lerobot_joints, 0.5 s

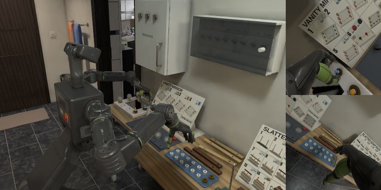R joints 92 112 -75 128 -91 68 -162, 321 -442 208, -1 0 -100, 100 -1 -1, 96, tips 15 -12 123, 21 106 124, 4 106 125, -13 107 122, -28 104 102. L joints 80 49 -81 92 68 -58 26, 583 215 115, 1 0 -100, -94 34 -1, 33, tips 15 -13 125, 15 -80 126, 7 -44 74, -10 -41 66, -21 -39 59. Torso joints 355. Base. Camera -329 -1118 831, 51 77 -38, 83 -56 0
{"right_j1.pos": 91.7, "right_j2.pos": 111.7, "right_j3.pos": -75.4, "right_j4.pos": 127.7, "right_j5.pos": -91.3, "right_j6.pos": 68.3, "right_j7.pos": -161.6, "right_grip.pos": 100, "right_thumb_x.pos": 15.0, "right_thumb_y.pos": -12.0, "right_thumb_z.pos": 123.1, "right_index_x.pos": 21.1, "right_index_y.pos": 105.7, "right_index_z.pos": 124.2, "right_middle_x.pos": 4.0, "right_middle_y.pos": 106.2, "right_middle_z.pos": 125.3, "right_ring_x.pos": -12.5, "right_ring_y.pos": 106.7, "right_ring_z.pos": 121.6, "right_little_x.pos": -28.2, "right_little_y.pos": 104.4, "right_little_z.pos": 102.2, "left_j1.pos": 80.4, "left_j2.pos": 49.4, "left_j3.pos": -80.5, "left_j4.pos": 92.4, "left_j5.pos": 68.0, "left_j6.pos": -58.3, "left_j7.pos": 26.3, "left_grip.pos": 35, "left_thumb_x.pos": 14.6, "left_thumb_y.pos": -13.3, "left_thumb_z.pos": 124.8, "left_index_x.pos": 15.3, "left_index_y.pos": -80.0, "left_index_z.pos": 125.6, "left_middle_x.pos": 6.6, "left_middle_y.pos": -43.6, "left_middle_z.pos": 74.1, "left_ring_x.pos": -9.8, "left_ring_y.pos": -40.6, "left_ring_z.pos": 65.6, "left_little_x.pos": -21.3, "left_little_y.pos": -39.5, "left_little_z.pos": 59.2, "t1.pos": 354.7, "forward.pos": 0.0, "left.pos": 0.0, "turn_left.pos": 0.0}

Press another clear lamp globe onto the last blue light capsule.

{"right_j1.pos": 91.6, "right_j2.pos": 111.8, "right_j3.pos": -75.6, "right_j4.pos": 127.8, "right_j5.pos": -91.5, "right_j6.pos": 68.1, "right_j7.pos": -161.6, "right_grip.pos": 100, "right_thumb_x.pos": 14.9, "right_thumb_y.pos": -11.9, "right_thumb_z.pos": 123.1, "right_index_x.pos": 21.1, "right_index_y.pos": 105.6, "right_index_z.pos": 124.3, "right_middle_x.pos": 3.9, "right_middle_y.pos": 106.2, "right_middle_z.pos": 125.3, "right_ring_x.pos": -12.6, "right_ring_y.pos": 106.7, "right_ring_z.pos": 121.6, "right_little_x.pos": -28.2, "right_little_y.pos": 104.3, "right_little_z.pos": 102.2, "left_j1.pos": 80.3, "left_j2.pos": 43.4, "left_j3.pos": -82.0, "left_j4.pos": 107.8, "left_j5.pos": 58.6, "left_j6.pos": -65.6, "left_j7.pos": 44.5, "left_grip.pos": 35, "left_thumb_x.pos": 14.6, "left_thumb_y.pos": -13.1, "left_thumb_z.pos": 124.8, "left_index_x.pos": 15.4, "left_index_y.pos": -80.1, "left_index_z.pos": 125.5, "left_middle_x.pos": 6.6, "left_middle_y.pos": -43.6, "left_middle_z.pos": 74.2, "left_ring_x.pos": -9.9, "left_ring_y.pos": -39.8, "left_ring_z.pos": 66.2, "left_little_x.pos": -20.8, "left_little_y.pos": -39.5, "left_little_z.pos": 58.9, "t1.pos": 355.9, "forward.pos": -0.2, "left.pos": 0.1, "turn_left.pos": 0.0}
